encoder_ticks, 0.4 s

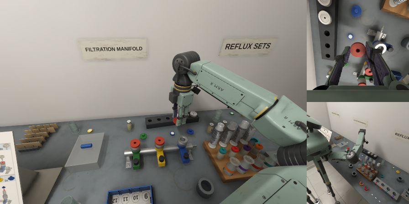R joints 77 108 -69 106 -67 103 108, 637 -151 998, 1 -1 -100, -95 -30 -1, 38. Torso joints 604. Base. Camera 244 -7 1353, 83 -7 -55, -8 -100 0
2927,3275,1261,3259,1285,3225,3273,38,604,0,0,2048

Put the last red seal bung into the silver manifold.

3050,3288,1323,3365,1354,3228,3278,30,604,0,0,2048
